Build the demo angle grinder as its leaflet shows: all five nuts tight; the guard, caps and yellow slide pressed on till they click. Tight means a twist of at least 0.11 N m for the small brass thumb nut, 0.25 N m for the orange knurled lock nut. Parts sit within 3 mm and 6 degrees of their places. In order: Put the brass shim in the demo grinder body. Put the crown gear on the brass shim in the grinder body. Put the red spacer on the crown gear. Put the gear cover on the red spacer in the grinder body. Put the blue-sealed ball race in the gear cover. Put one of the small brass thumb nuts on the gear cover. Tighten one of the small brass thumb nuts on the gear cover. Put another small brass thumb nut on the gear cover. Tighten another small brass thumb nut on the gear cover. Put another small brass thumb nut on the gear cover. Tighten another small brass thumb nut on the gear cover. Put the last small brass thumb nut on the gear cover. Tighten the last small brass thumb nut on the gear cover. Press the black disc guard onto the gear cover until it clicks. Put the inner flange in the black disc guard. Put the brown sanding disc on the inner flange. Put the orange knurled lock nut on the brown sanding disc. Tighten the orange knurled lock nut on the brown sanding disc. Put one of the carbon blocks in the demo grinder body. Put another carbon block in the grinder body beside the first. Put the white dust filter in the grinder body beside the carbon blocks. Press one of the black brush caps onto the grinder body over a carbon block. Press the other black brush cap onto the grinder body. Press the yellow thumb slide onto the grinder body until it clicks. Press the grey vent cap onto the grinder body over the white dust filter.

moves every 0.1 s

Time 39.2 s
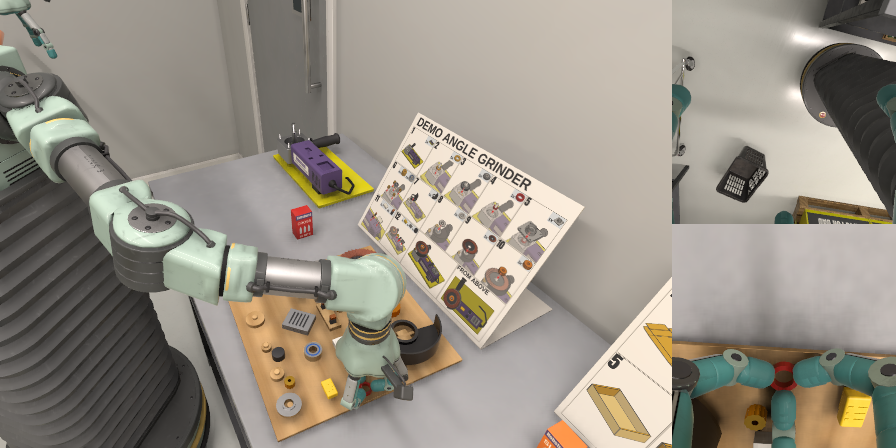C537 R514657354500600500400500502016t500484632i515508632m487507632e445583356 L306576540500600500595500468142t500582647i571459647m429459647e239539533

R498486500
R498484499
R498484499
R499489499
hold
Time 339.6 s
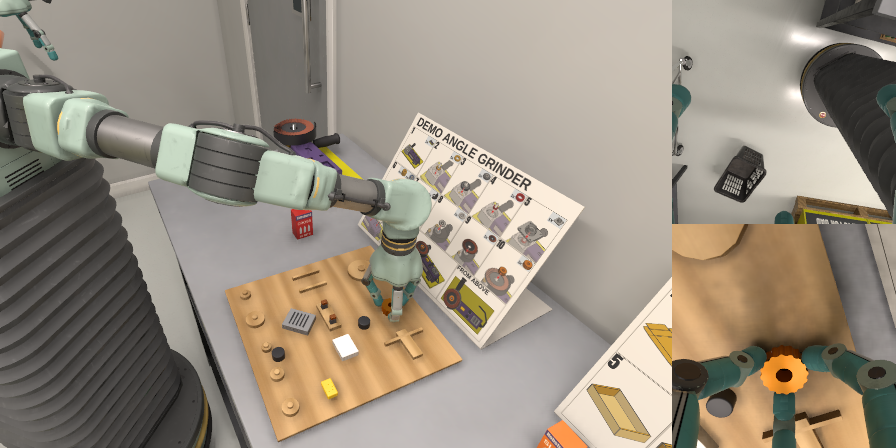C537 R529654397500600500588500452032t500476647i521512647m479512648e467567377 L308577537500600500595500468142t500582647i571459647m429459647e242539529

Rt500505498i493496497m508495496
Rt500510495i487492493m514492492
Rt500514494i483490491m517490490
Rm516490492
R499496500i484492492
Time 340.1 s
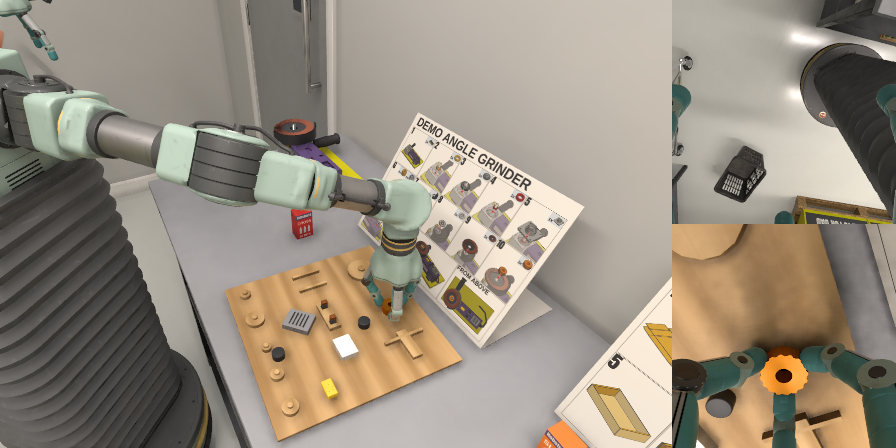C537 R529655397500600500588500452029t500477646i520511646m481511646e467567377 L308577537500600500595500468142t500582647i571459647m429459647e242539529

R499493499
R499490499
R499488499
R498485499
R499483499
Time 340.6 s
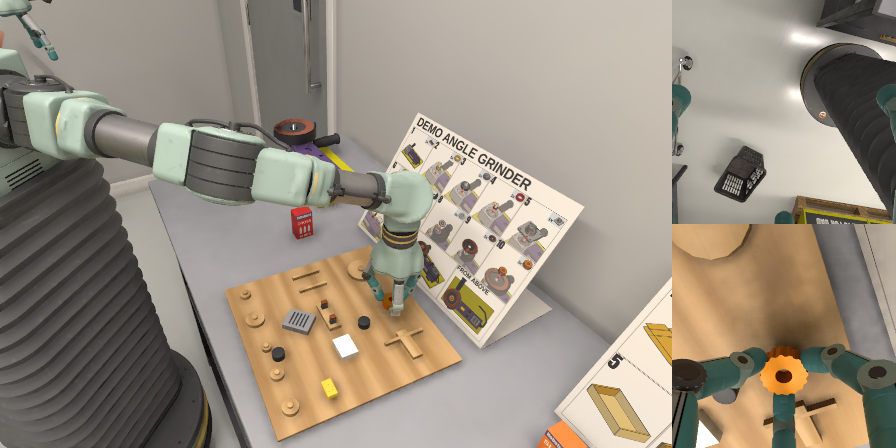C537 R529650397500600500588500452029t500477646i520511646m481511646e467566376 L308577537500600500595500468142t500582647i571459647m429459647e241539529

R499485499
R499491500
hold
hold
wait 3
R498499501
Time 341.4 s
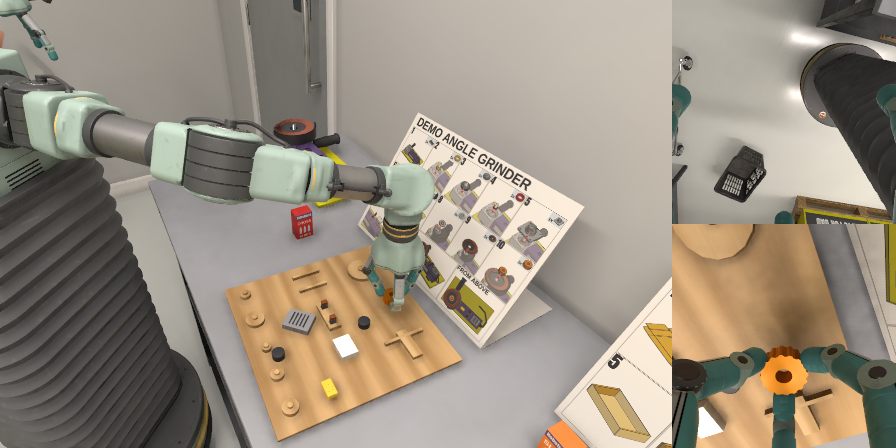C537 R529647397500600500588500452029t500477646i520511646m481511646e466565375 L308577537500600500595500468142t500582647i571459647m429459647e242539529

hold
hold
R499498500
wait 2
R497486503500498499500
R495473509500496499500
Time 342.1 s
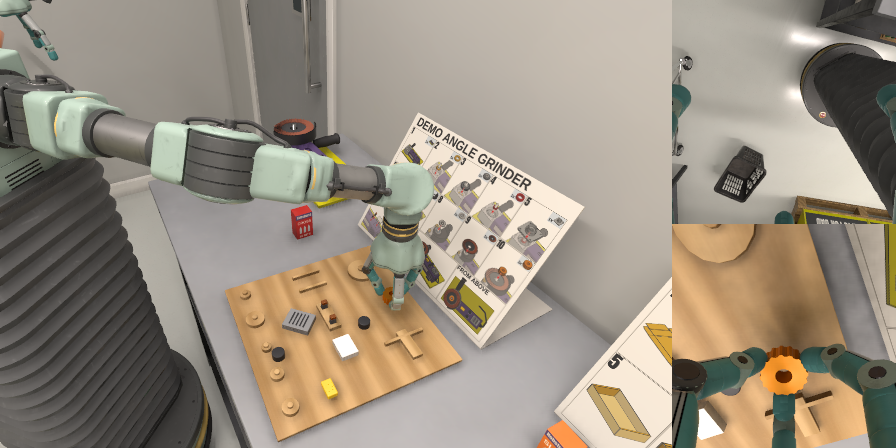C537 R529647397500600500588500453029t500477646i520511646m481511646e466564374 L308577537500600500595500468142t500582647i571459647m429459647e241539529

R490463521500493500500
R486462533500491500500
R482465544500489500500e501494503
R480470549500489500500e505499508
R479476553500489501500
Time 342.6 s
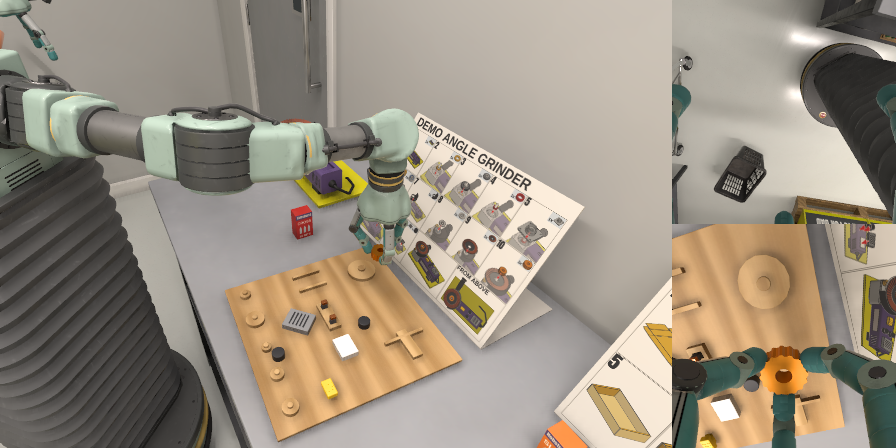C537 R522631413500600500594499466029t500477646i520511646m481511646e465560373 L308577537500600500595500468142t500582647i571459647m429459647e242539529

R479479554500489500500
R478483555500489500500
R477484555500489500500
R477486556500489500500
R477488556500489500500
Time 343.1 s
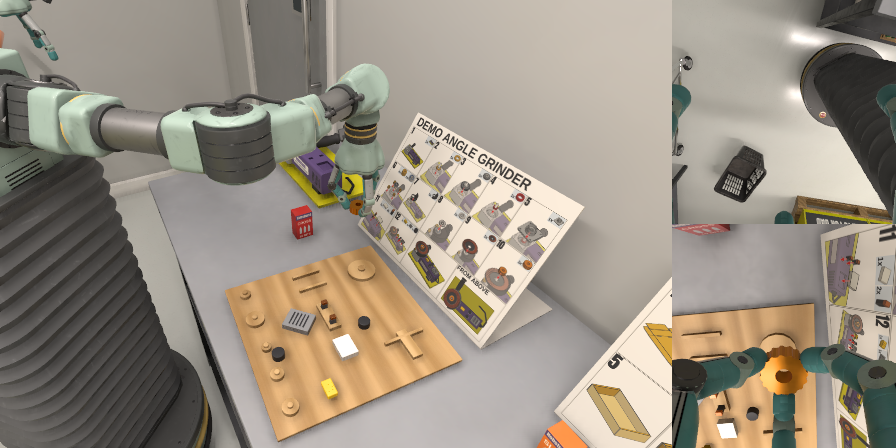C537 R513623439500600499599499483029t500477646i520511646m481511646e470561383 L308577537500600500595500468142t500582647i571459647m429459647e242539529

R477490556501489500500
R477491556501489501500
R477491556500490501500
R477492557500490500500
R477493557500489500500
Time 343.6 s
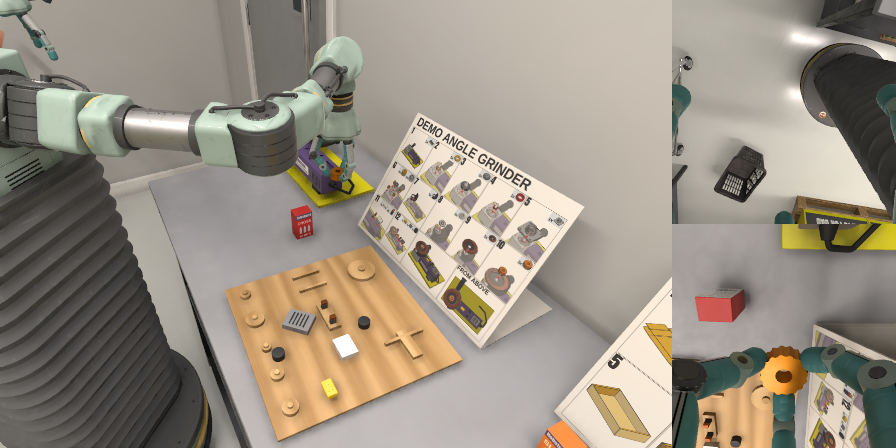C537 R502619466500600500600500501029t500477646i520511646m480511646e476569402 L308577537500600500595500468142t500582647i571459647m429459647e242538529

R477494557500489500500e506510551
R477494556501489500500i485491493
R477494556501489499500
R477496556500489500500
R477497557500489500500e495497558
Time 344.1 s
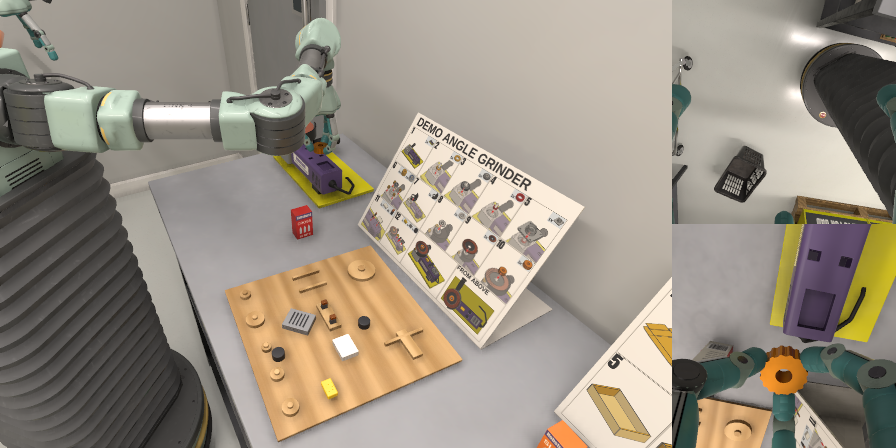C537 R492618493500600500598500519029t500477646i520511646m481511646e477572426 L308577537500600500595500468142t500582647i571459647m429459647e241538529

R477498557500489500500e492491557
R477498557501489499500
R477499556501489499500e485491556 Le502500501
R476500556501489500500
R477501555501489500500
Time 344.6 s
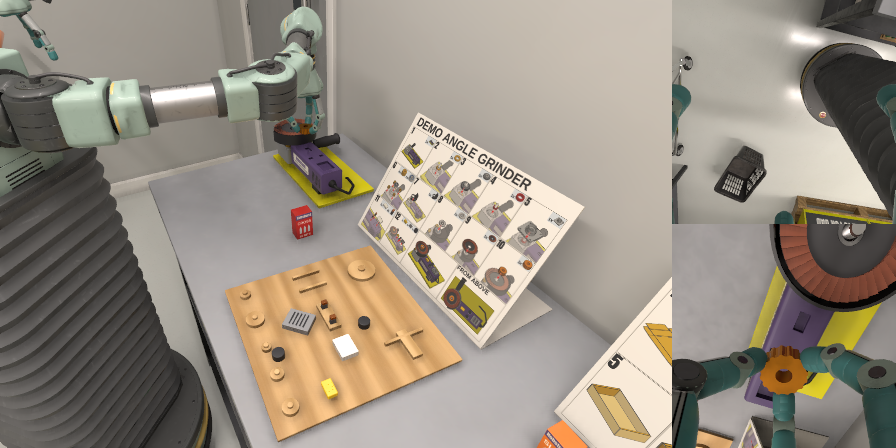C537 R482618521500600500593500536029t500477646i520511646m481511646e471568451 L308577537500600500595500468142t500582647i571459647m429459647e242538529

R478503554501490500500
R481505548500491499500e471495553 Le501501501
R483506540500492499500
R488506528501494499500
R491507518501496500500
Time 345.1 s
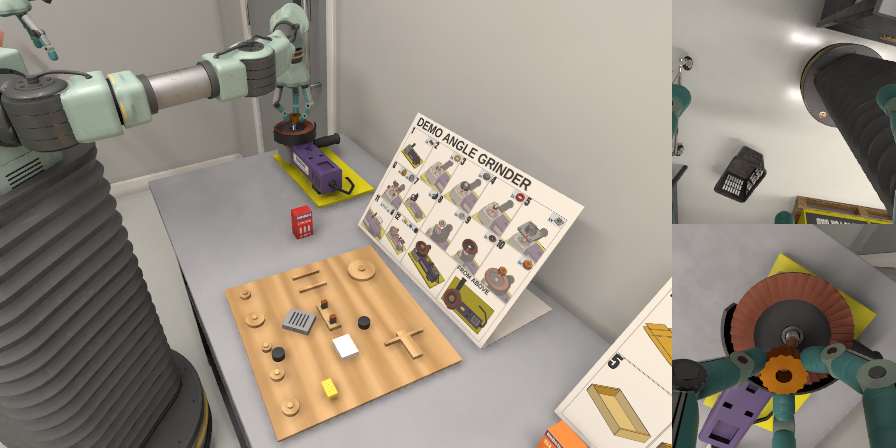C537 R473621542500600500587500549029t500477646i520511646m481511646e459566473 L308577537500600500595500468142t500582647i571459647m429459647e241538529

R496505508501498500500
hold
hold
hold
hold
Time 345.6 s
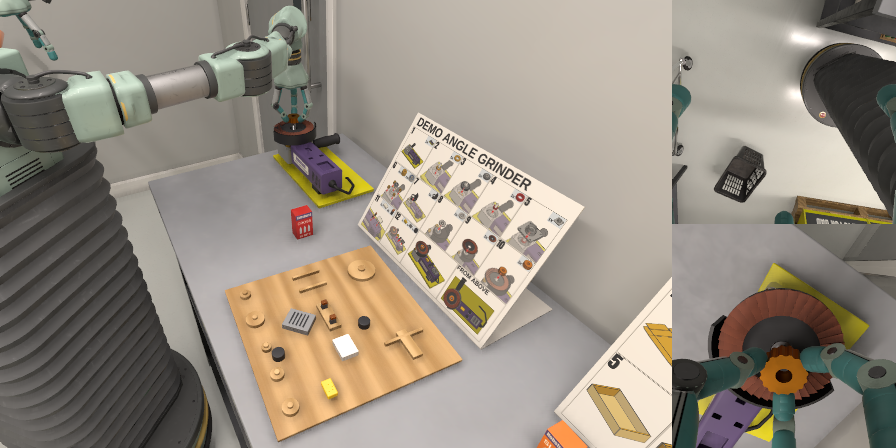C537 R472623545500600500586500551029t500477646i520511646m481511646e457567475 L308577537500600500595500468142t500582647i571459647m429459647e241538529

hold
hold
R499498497
hold
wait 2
R499501498
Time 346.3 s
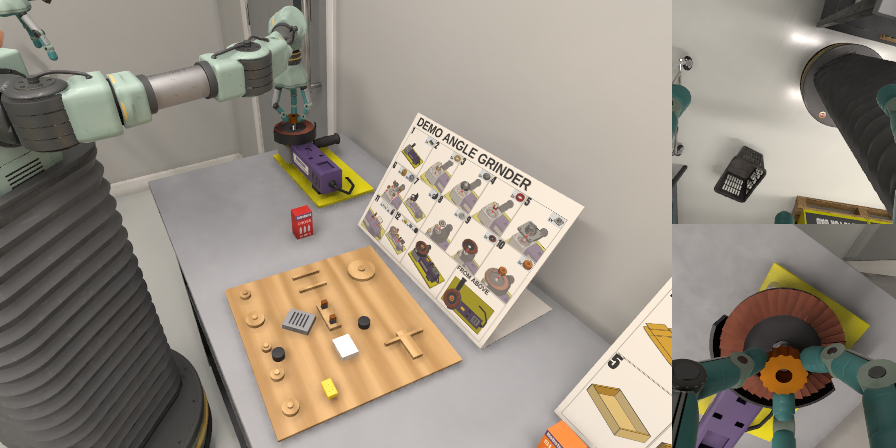C537 R472622544500600500586500551029t500477646i520511646m481511646e458567475 L308577537500600500595500468142t500582647i571459647m429459647e241538529

R498504498
R498505498
R499504498
R499503498
R499503498
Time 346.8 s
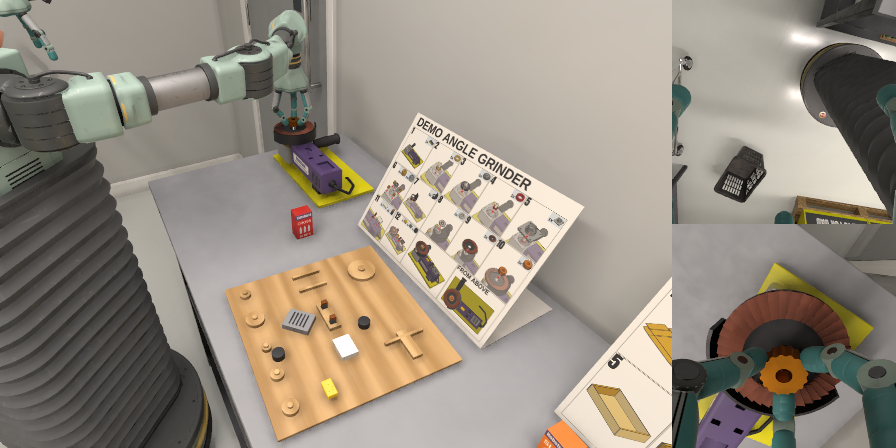C537 R472625544500600500586500551029t500477646i520511646m481511646e458569474 L308577537500600500595500468142t500582647i571459647m429459647e241538529

R499502499
hold
hold
hold
R499500498
R499502498
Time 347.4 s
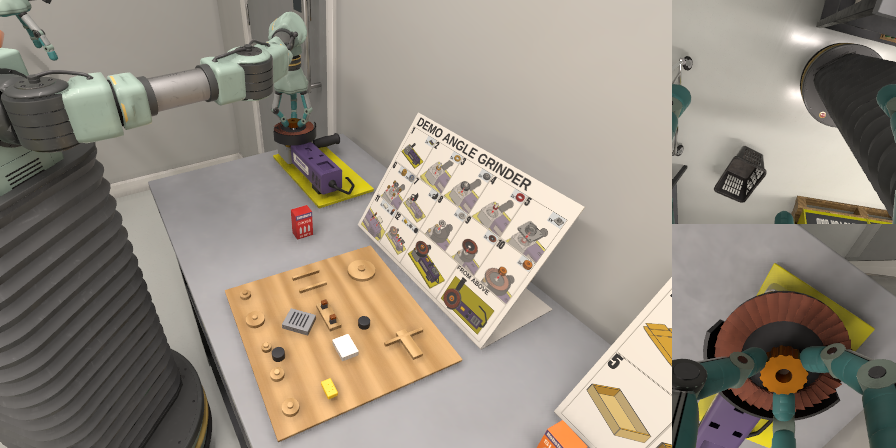C537 R472626544500600500586500551029t500477646i520511646m481511646e458569474 L308577537500600500595500468142t500582647i571459647m429459647e241538529

hold
R498500499500503500500
R498500499500521500500
R498500499500542500500
R499500499500555500500
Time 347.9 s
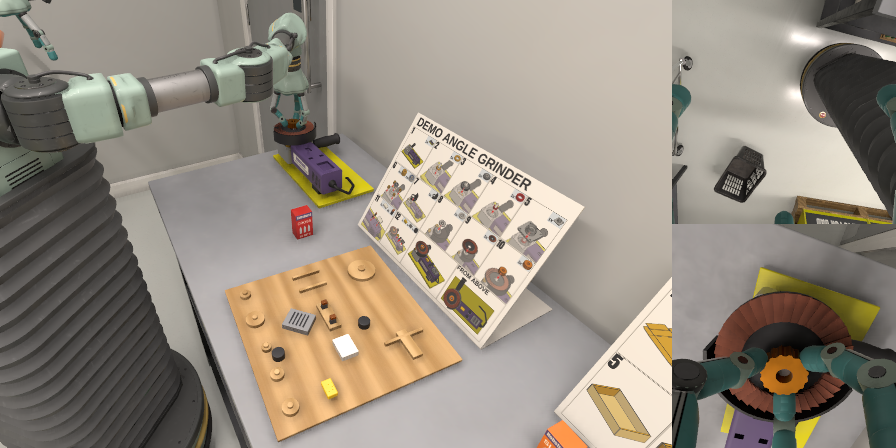C537 R472626544500600500598500519029t500477646i520511646m481512646e458570474 L308577537500600500595500468142t500582647i571459647m429459647e241538529

R499500499500559500500i484493493
R499500499500560500500
R499500499500561500500
R499500499500561500500e495510505
R499499499500560500500
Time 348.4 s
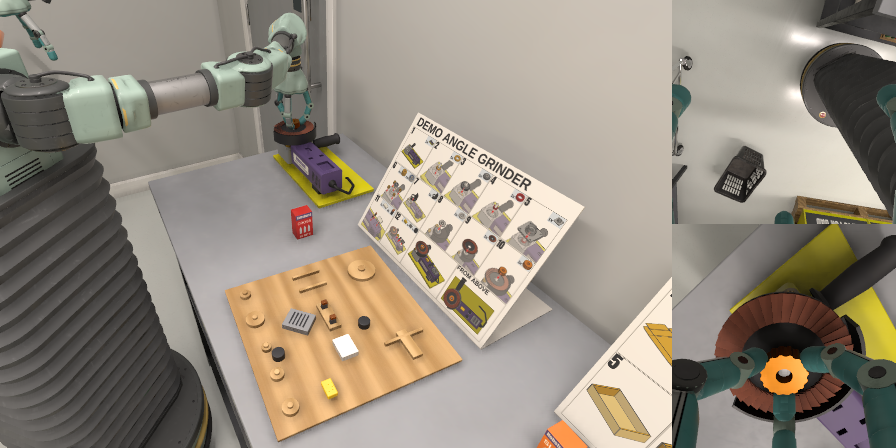C537 R472626544500600500571500430029t500477646i520511646m481512646e457573475 L308577537500600500595500468142t500582647i571459647m429459647e241539529

R499500499500560500500
R499499499500560499500e497498505
R499499499500560499500
R500499499500560500500
R500499499500560500500e495502504
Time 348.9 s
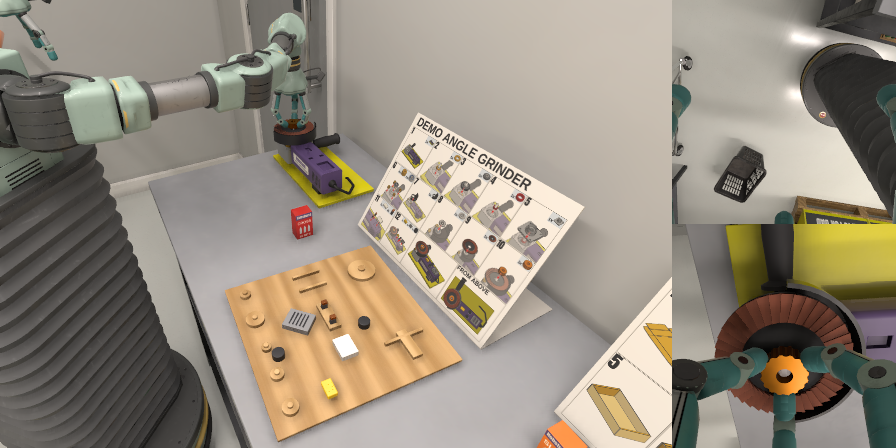C537 R472627544500600500482500402029t500478646i520511646m481512646e457574475 L308577537500600500595500468142t500582647i571459647m429459647e241539529

R500499499500560500500e496498504
R500499498500560500500
R500499498500560500500
R499499498500560500500e497501504
R499499498500560499500
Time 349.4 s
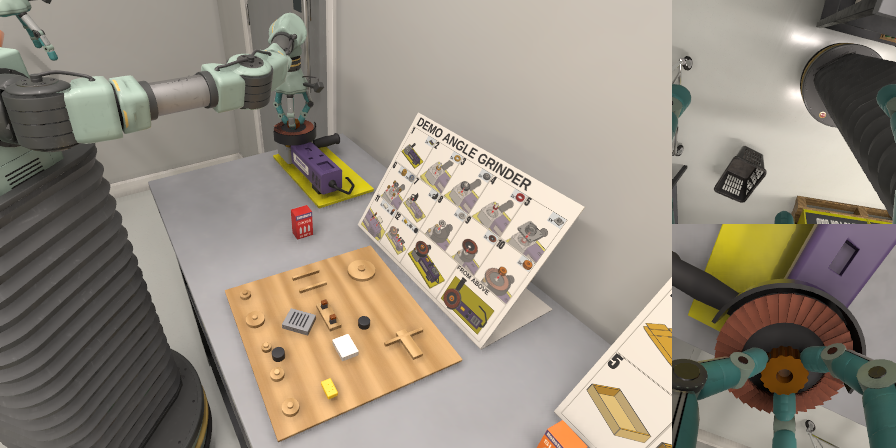C537 R472627545500600500409500459029t500477646i520511646m481512646e457574475 L308577537500600500595500468142t500582647i571459647m429459647e241538529

R499499498500560499500e497499504
R499499498500560500500
R499499498500560500500e496499504
R499499498500560500500
R499499498500560500500e497497503
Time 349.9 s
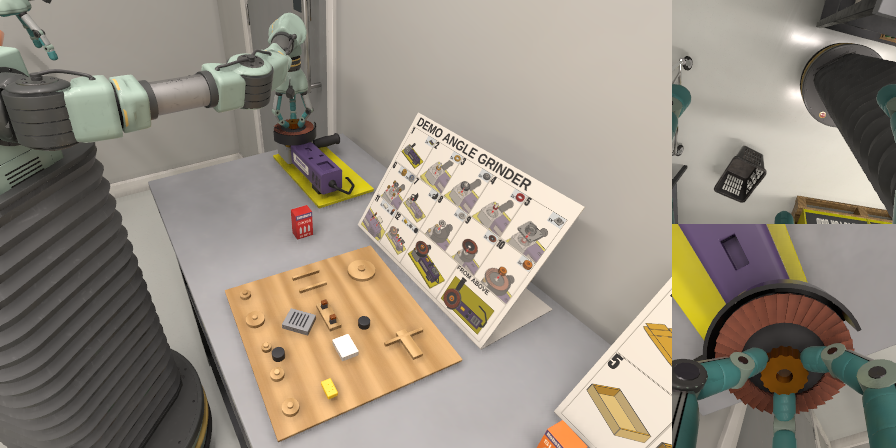C537 R472627545500600500415500552029t500477646i520511646m481512646e457574475 L308577537500600500595500468142t500582647i571459647m429459647e241538529

R499499498500556500500t500509496i488495495m512492494
R499499498500538500500t500503499i496498499m504497499
R499499498500518500500t500499500i501500500m499500500
Rt500498500i502501500m498501500
Rt500497500i503502500m498501500
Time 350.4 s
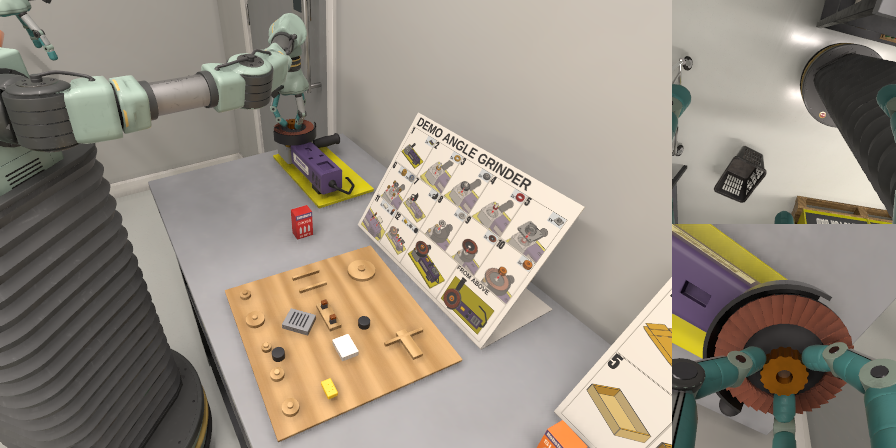C537 R472627544500600500445500584034t500475646i522512646m478513647e457574475 L308577537500600500595500468142t500582647i571459647m429459647e241538529

Rt500497500m498501500
R499498499t500498500
Rm498501500
R499498499500499500500t500499500
R499499499500493500500
R499500499500483500500i501501500
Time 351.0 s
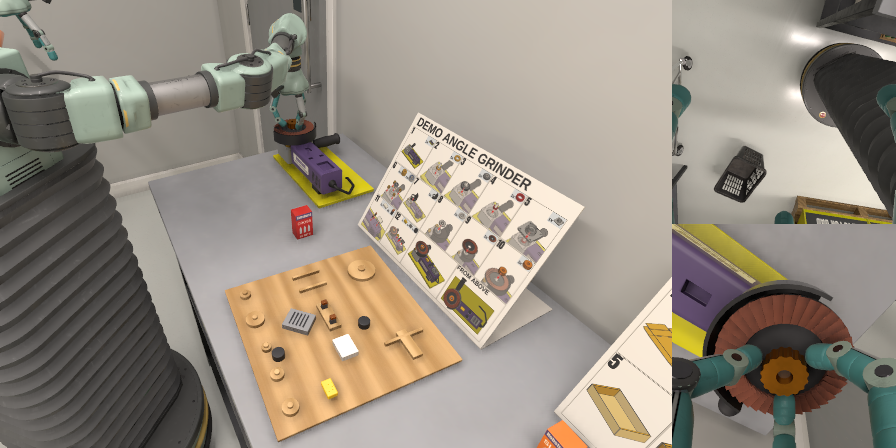C537 R472627544500600500443500582039t500472646i524513646m476514647e457574475 L308577537500600500595500468142t500582647i571459647m429459647e241538529

R499500498501466500500
R499499498500451500500t500499500
R499498498500442500500
R499498499500440500500
R499499499500440500500
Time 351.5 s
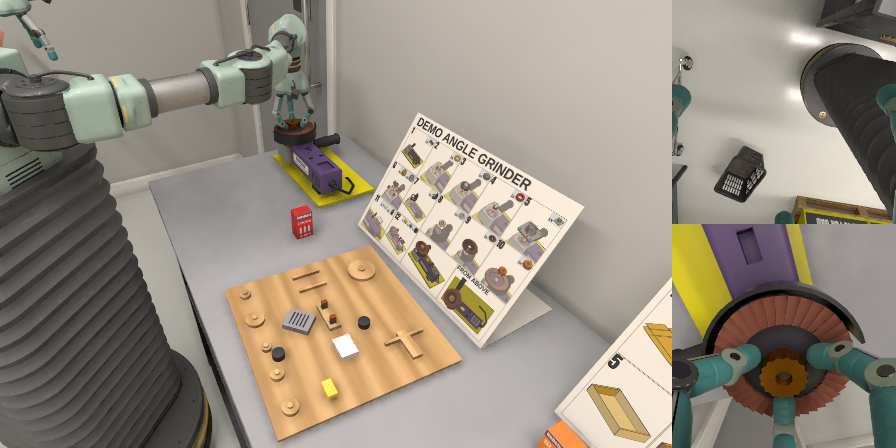C537 R472627544500600500402500521041t500472646i525514646m476514647e457571475 L308577537500600500595500468142t500582647i571459647m429459647e241538529

R499498498500440500500
R499499498500440500500
R499498498500440500500
R499498499500439500500
R499498498500439500500
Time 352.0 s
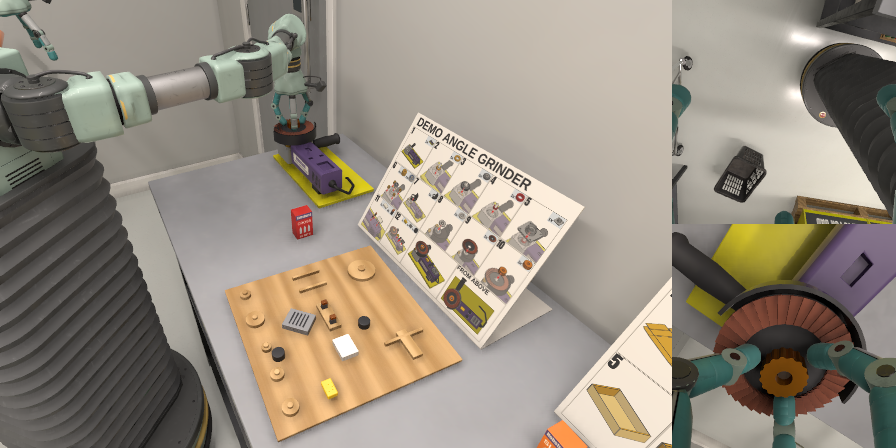C537 R472627544500600500428500430041t500471646i525514646m476514647e458568475 L308577537500600500595500468142t500582647i571459647m429459647e241538529

R499498499500439500500
R499499498500440500500
R499499498500440501500
R499499498500440501500
R499498499500440500500
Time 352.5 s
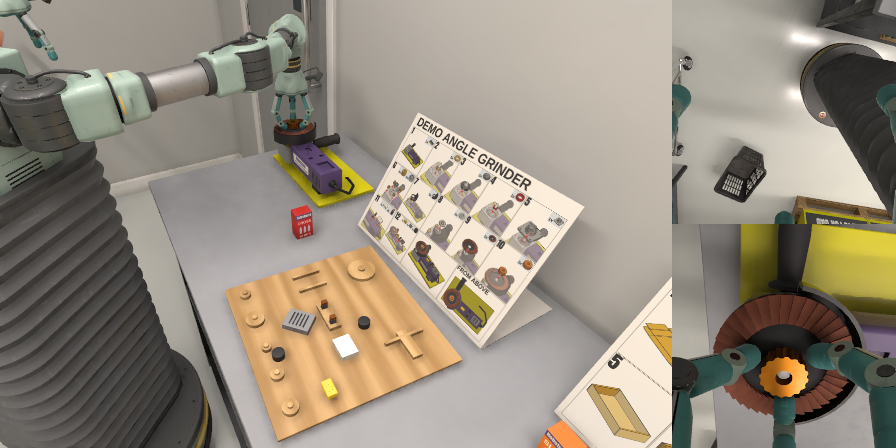C537 R472627544500600500518500402041t500471646i525514646m476514647e458565475 L308577537500600500595500468142t500582647i571459647m429459647e241538529

R499498499500439500500e496501504
R499498499500439500500
R499499498500439500500
R499499498500440500500
R499498498500440500500
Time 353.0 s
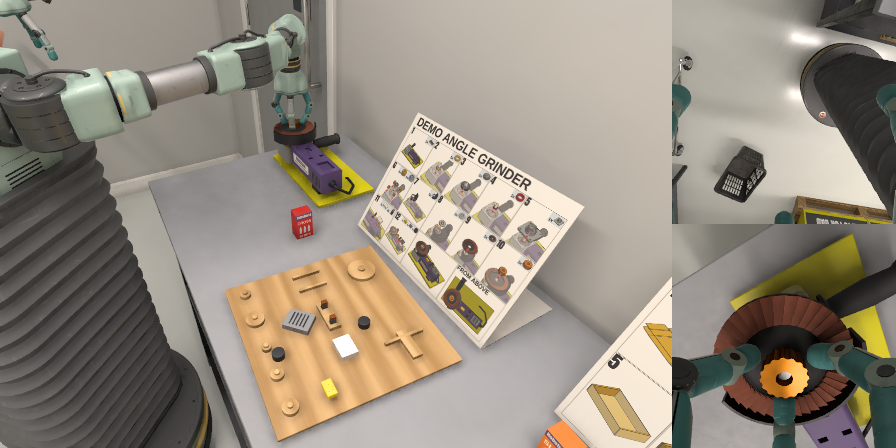C537 R472627544500600500592500461041t500471646i525514646m476514647e458564475 L308577537500600500595500468142t500582647i571459647m429459647e241538529

R500498499500440500500
R499499499500443501500
R499499498500461501500
R499498498500482500500
hold
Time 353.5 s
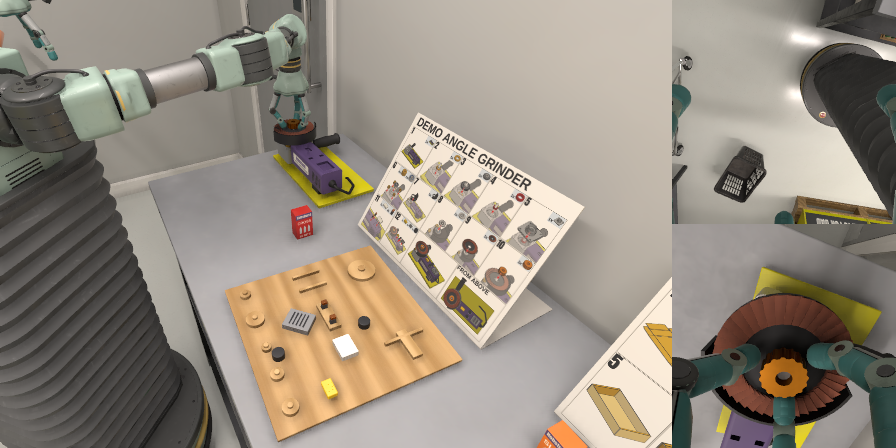C537 R472627544500600500595500532041t500471646i525514646m476514647e457563475 L308577537500600500595500468142t500582647i571459647m429459647e241538529

hold
R499499499500500500500
hold
hold
Rt500503500i496498500m504497499
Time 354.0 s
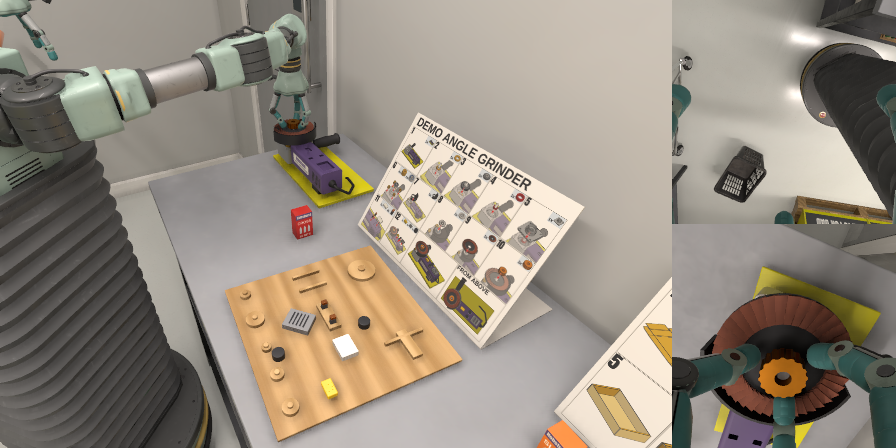C537 R472627545500600500594500533041t500471646i525514646m476514647e457563475 L308577537500600500595500468142t500582647i571459647m429459647e241538529

Rt500504500m505497499
Ri496498500m505497500
Rt500504500i496498500m499500500
Rt500504500i496498500m499500500
Rt500499500i499500500m501499500
Rt500504498i494496497m509495497
Rt500508496i489493494m514492494
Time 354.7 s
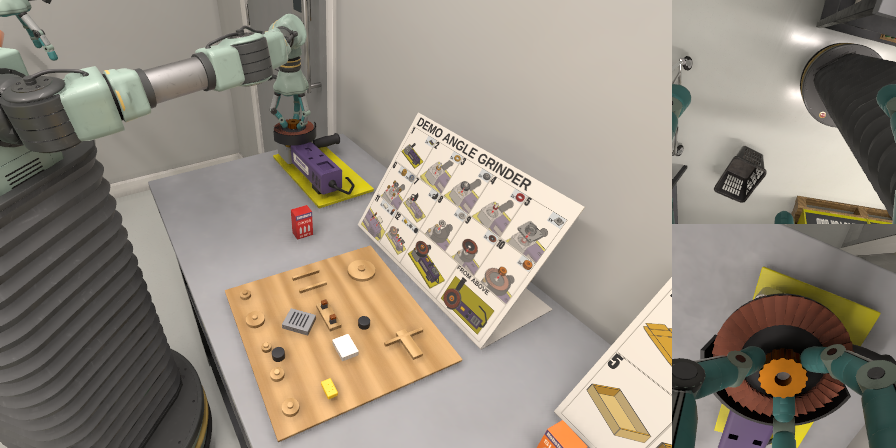C537 R472627545500600500594500533031t500476646i520511646m479512647e457563475 L308577537500600500595500468142t500582647i571459647m429459647e241538529

R499498498500504500500t500509497
R498498498500523500500
R498498498500544500500
R499498498501557500500t500508497i488495495m512492495
R499498498501561500500t500509496i487494494m512490494
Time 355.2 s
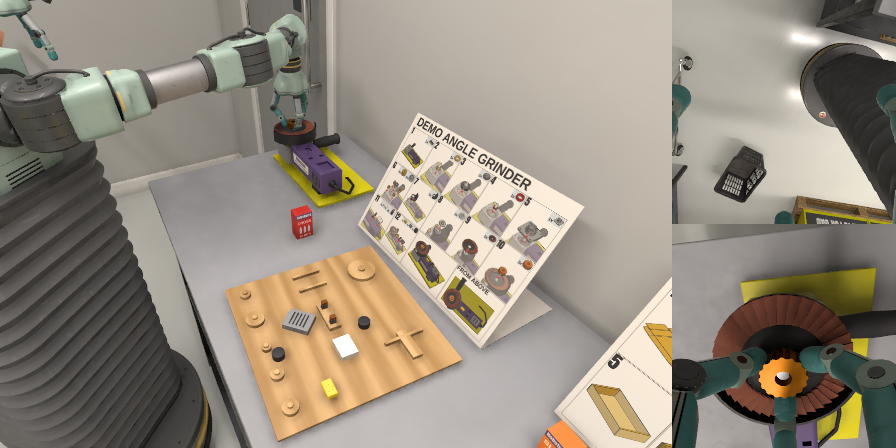C537 R472627544500600500598500478030t500477646i520511646m480513646e457563475 L308577537500600500595500468142t500582647i571459647m429459647e241538529

R499498498500562499500
R499498499500563500500i486494494m513490493
R498498499500563500500t500510496
R499498499500563500500
R499498499500563499500t500511496i485493493m515489492
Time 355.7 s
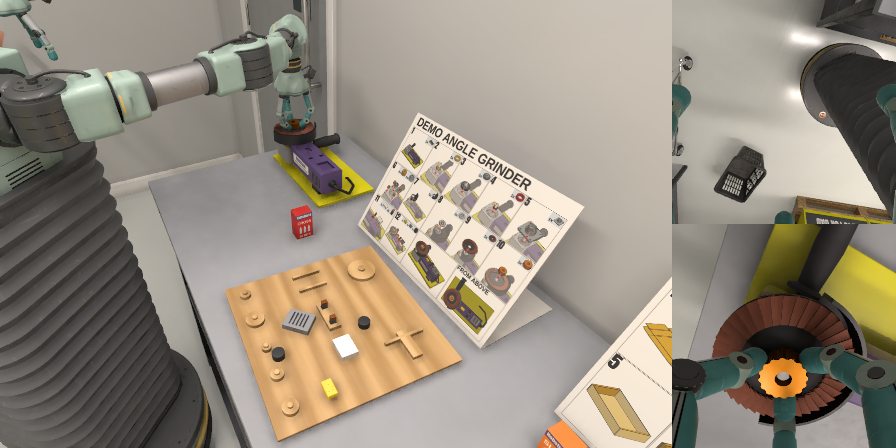C537 R472627544500600500533500405030t500477646i519511646m480512646e458565475 L308577537500600500595500468142t500582647i571459647m429459647e241538529

R499497499500563499500e497508504
R498497499500562499500i484492493m516488492
R499498499500562500500t500511495
R499498499501563500500
R499497499500563500500
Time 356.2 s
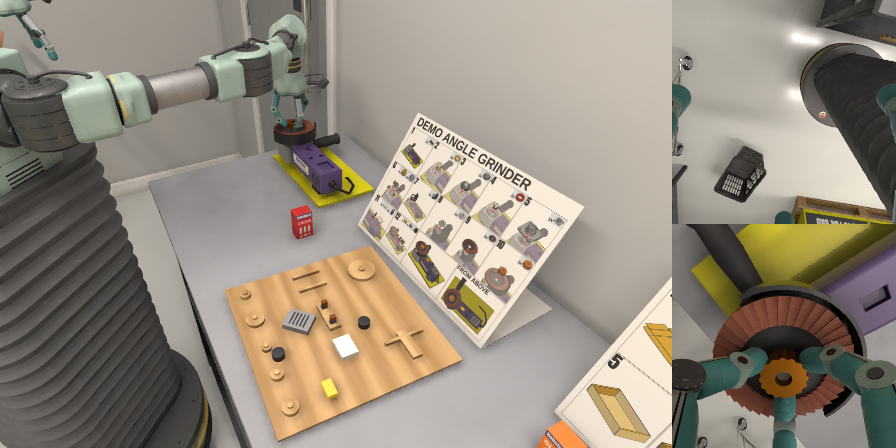C537 R472627544500600500437500422029t500477646i519511646m480512646e458568475 L308577537500600500595500468142t500582647i571459647m429459647e241538529

R499497499500563500500
R499497499500562500500
R499498499500562499500
R499497499500562499500
R499497499500563499500
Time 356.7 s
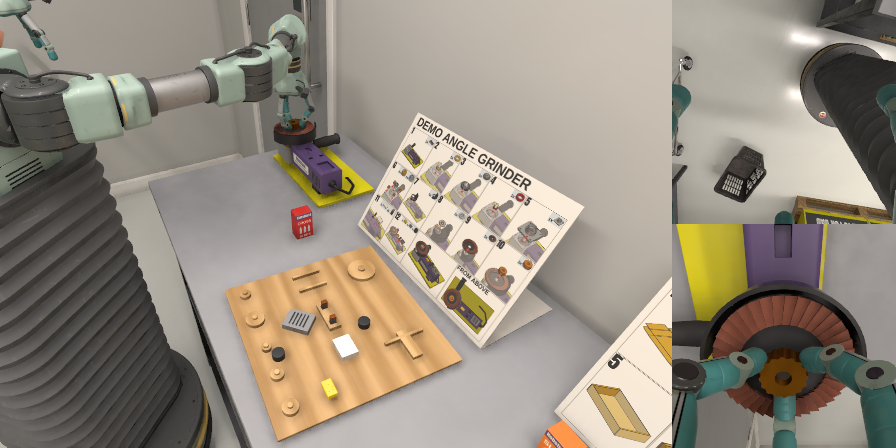C537 R472627544500600500401500512029t500477646i519511646m480512647e458570475 L308577537500600500595500468142t500582647i571459647m429459647e241538529

R499497499500563500500
R499497499501563500500e496510504
R500497498500559500500t500509497i487495494m511491494
R500497498500540500500t500503499i496498498m504497498
Rt500499500i501500500m499500500
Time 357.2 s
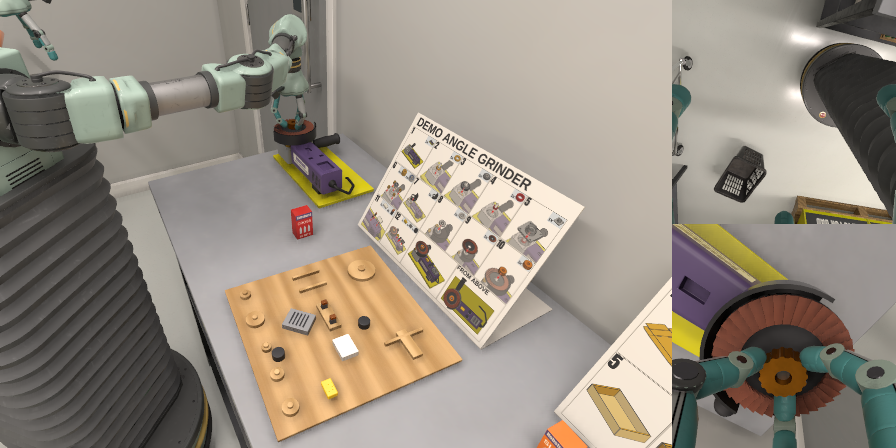C537 R472627545500600500444500583031t500476646i521511647m480513647e457574475 L308577537500600500595500468142t500582647i571459647m429459647e241538529

R499497498500505499500t500498500i502501500m498501500
Rt500497500i502502500m497501500
Rt500497500
Rt500499500
Ri502502500m498501500
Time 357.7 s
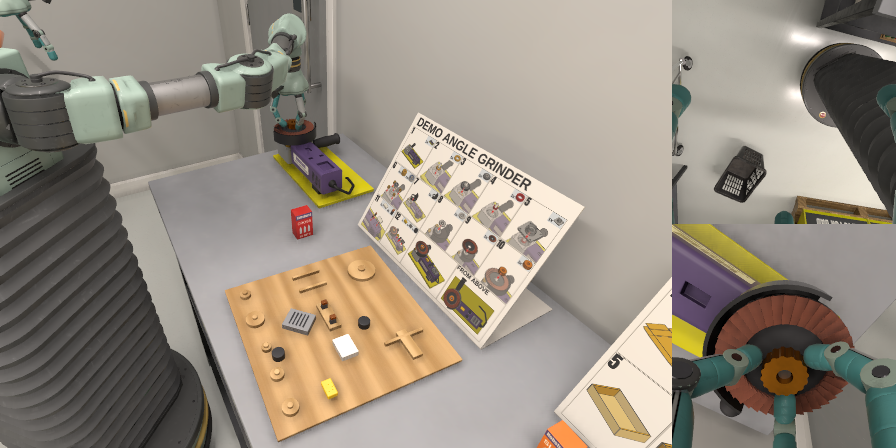C537 R472627544500600500446500584037t500473646i523513647m477514647e457574475 L308577537500600500595500468142t500582647i571459647m429459647e241538529

R499499499500498500500t500499500
R499500499500492500500
R499500499500482500500m499500500
R499500498500466500500
R499499498500452500500
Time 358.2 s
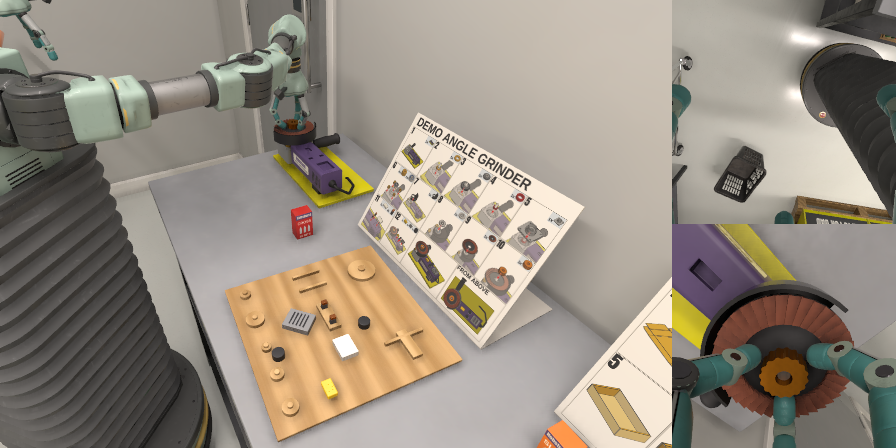C537 R472628544500600500423500564041t500472646i525514647m475515647e457573475 L308577537500600500595500468142t500582647i571459647m429459647e241538529

R499499498500443500500
R499499498500440501500
R499498499500439500500
R499498499500440500500
R499498499500440500500
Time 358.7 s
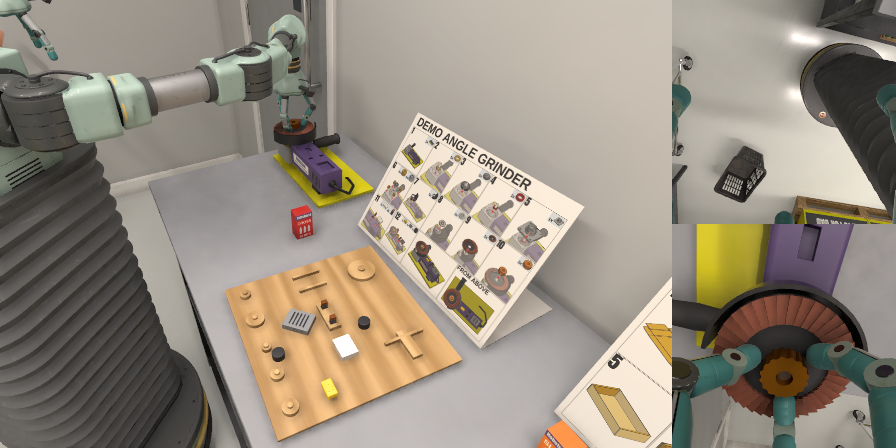C537 R472628544500600500404500472041t500472646i525514647m475514647e458570475 L308577537500600500595500468142t500582647i571459647m429459647e241538529

R499499498500440500500
R499498498500439500500
R499499498500439500500
R499498499500439500500
R499498499500440501500
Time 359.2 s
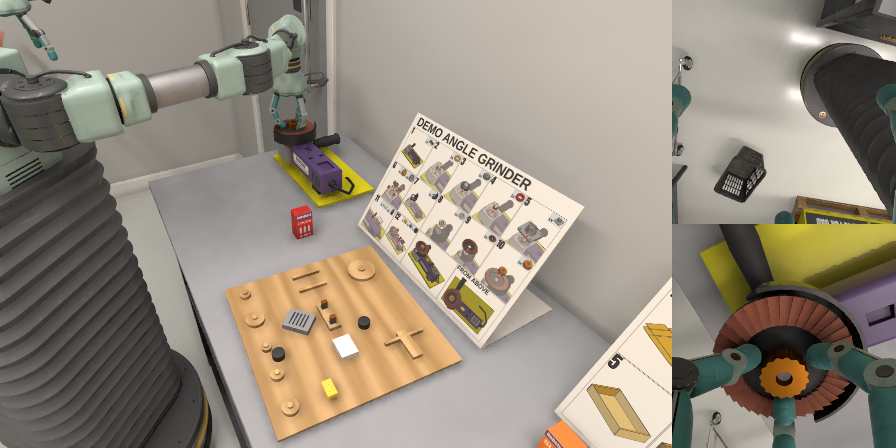C537 R472628545500600500470500405041t500472646i525514647m475514647e458567475 L308577537500600500595500468142t500582647i571459647m429459647e241538529

R499498498500440501500
R499499498500440500500
R499499498500439500500
R499499498500439500500
R499498499500440500500e496500504
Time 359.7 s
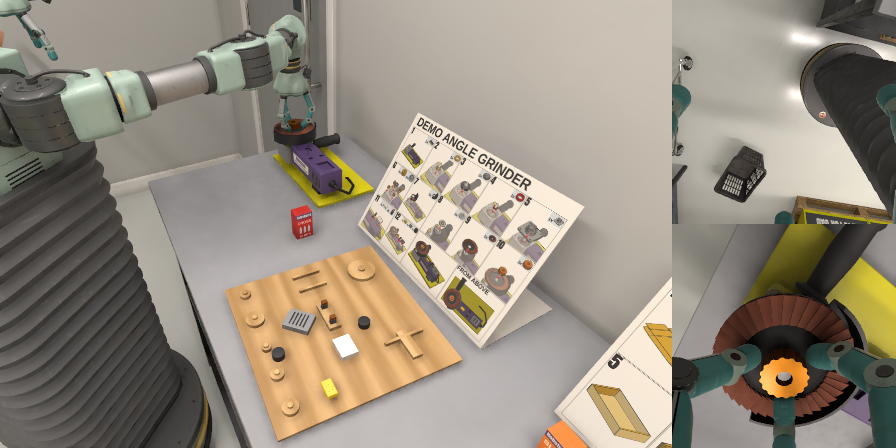C537 R472628544500600499563499422041t500472646i525514647m475514647e457565475 L308577537500600500595500468142t500582647i571459647m429459647e241538529

R499498499501440500500
R499498499500440500500
R500498498500439500500
R499498498500439500500
R499499498500443500500
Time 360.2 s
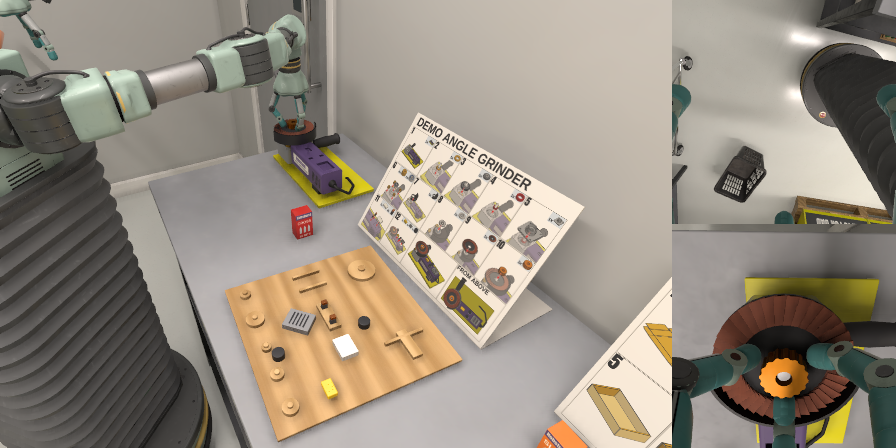C537 R472628544500600500600500509041t500472646i525514647m475514647e458563475 L308577537500600500595500468142t500582647i571459647m429459647e241539529

R499499498500461500500
hold
hold
R499498499
hold
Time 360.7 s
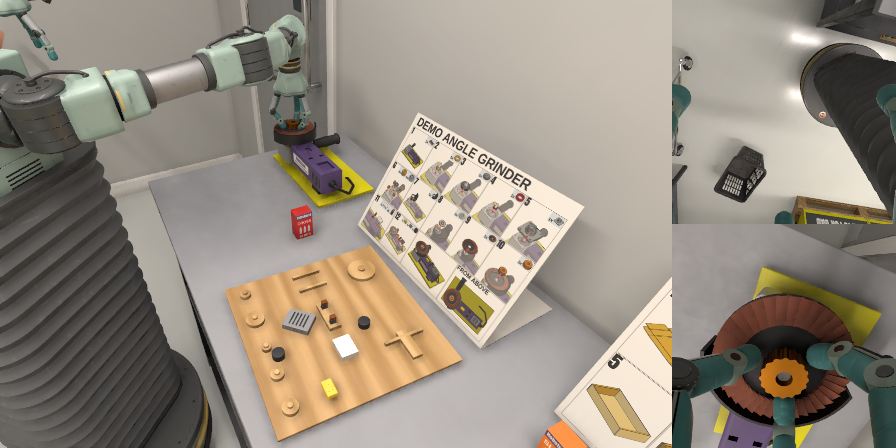C537 R472628544500600500594500533041t500472646i525514647m475514647e458563475 L308577537500600500595500468142t500582647i571459647m429459647e241539529

Rt500503501i496498500m504497500
Rt500504501i495497500m505497500
Rt500505500
Rt500506500i495497500m501499500
Rt500502499i499499499m502499499
Rt500506498i493496497m508495497
Rt500509496i488493494m514492494
Rt500510496i487493494
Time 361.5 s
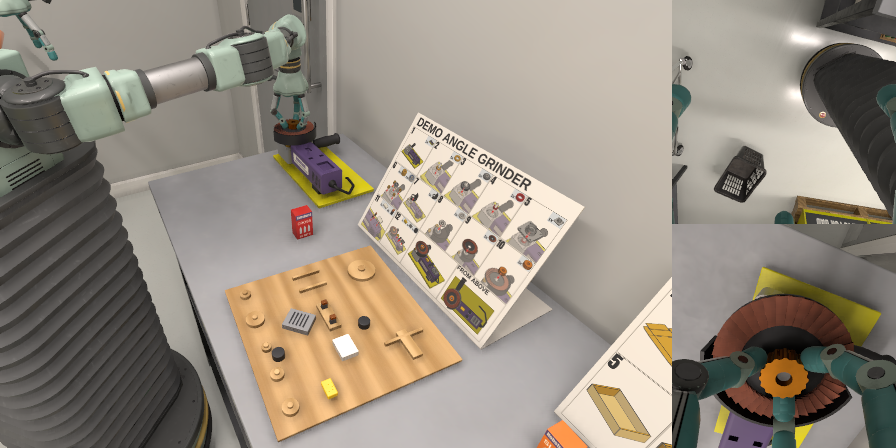C537 R472628544500600500595500533030t500477647i520511647m479512647e457563475 L308577537500600500595500468142t500582647i571459647m429459647e241539529

R499499498500503500500
R499498498500522500500i488494495
R499498498500544500500
R499498499500558500500
R499498499500562500500
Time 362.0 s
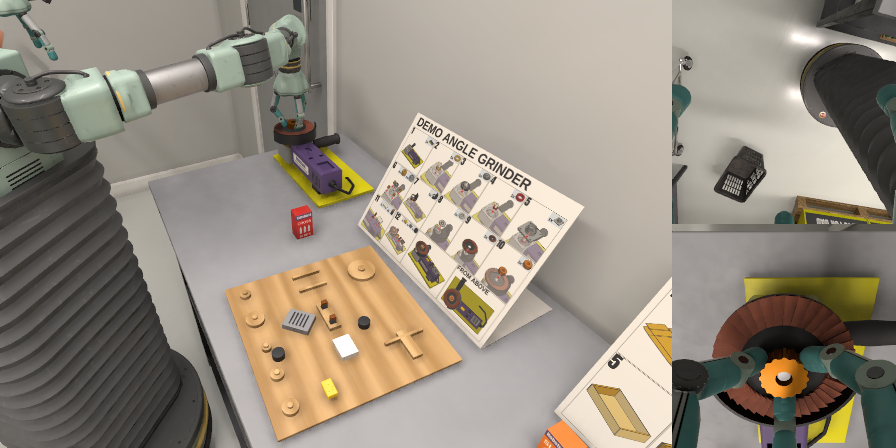C537 R472628544500600500599500488030t500477647i520511646m480512647e457563475 L308577537500600500595500468142t500582647i571459647m429459647e241539529

R499498499500562500500
R499498498501562500500
R499498498501563499500m512492494e498509503 Le502501502
R499498498500563499500i487495494
R499498499500563500500i486495494m512491494
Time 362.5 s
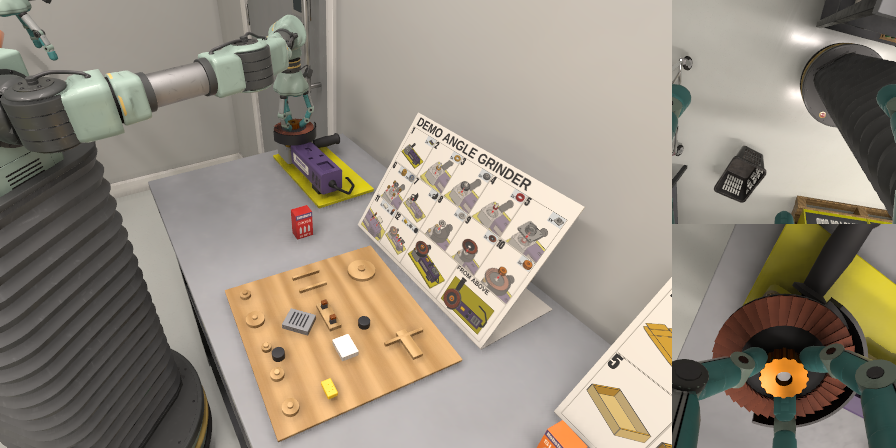C537 R472628544500600500551500414030t500477647i520511647m480512647e458566475 L308577537500600500595500468142t500582647i571459647m429459647e242539529

R499498499500563500500i487495494
R499498498500563500500
R499498498500562500500
R499498499500562500500
R499498499500562499500
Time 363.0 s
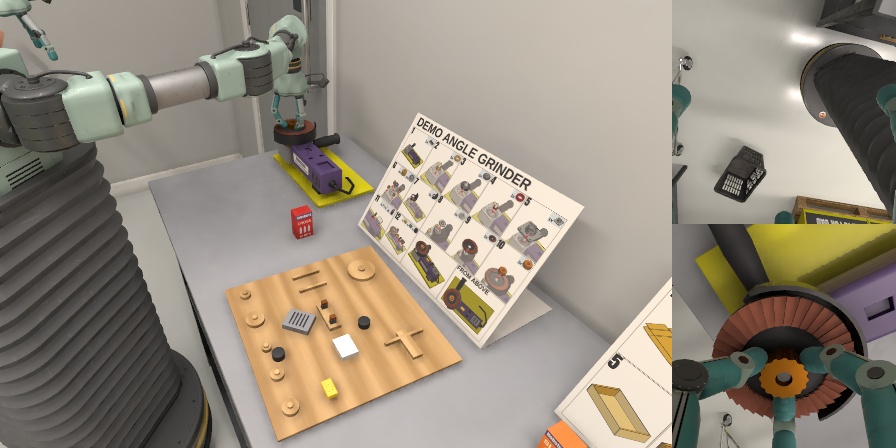C537 R472628544500600500445500416030t500477647i520511646m480512647e458568475 L308577537500600500595500468142t500582647i571459647m429459647e241539529

R499498499500563499500
R499498499500563499500
R499498499501563500500i486495494
R499498498500562500500t500511495i485494493m514490492
R499498498500562500500t500512495i483493492m516489492
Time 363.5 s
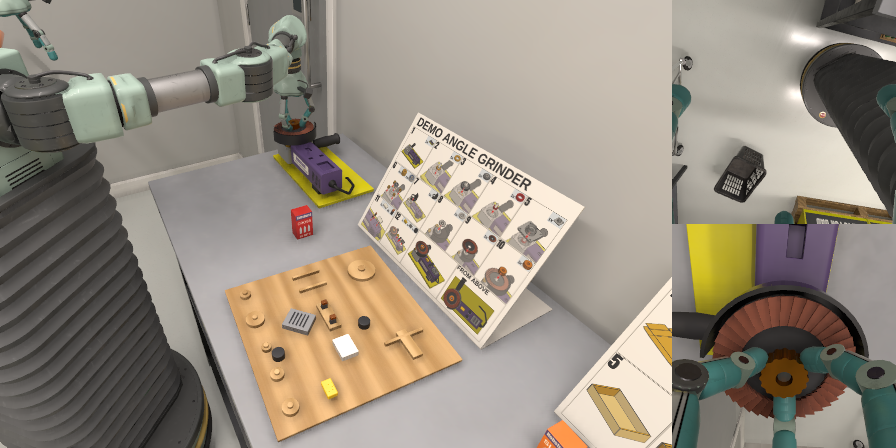C537 R472628544500600500400500502030t500478646i520511646m480512647e458570475 L308577537500600500595500468142t500582647i571459647m429459647e242539529

R499498499500563500500t500511496i485494493m514490493e495508505
R499497499500563500500t500508497i487495495m512491495
R499497499500559500500t500506497i490496496m509493496
R499498499500540500500t500502499i497499499m503498499
Rt500499500i500501500m499500500
